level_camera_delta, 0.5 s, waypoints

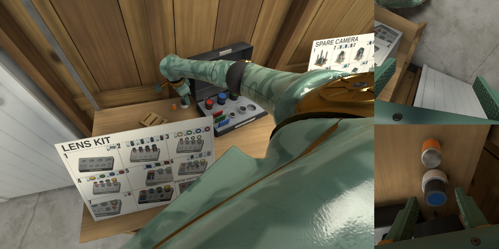R -13 593 568, 22 97 13, -51 0 86, 52. L -414 317 -13, 0 100 -1, -91 -1 -42, 110. Base. Head -42 55. Camera 1444, 0 82 57, 100 0 0

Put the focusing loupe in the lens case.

R501507501501500500460 L500500500 B500500500 E501500
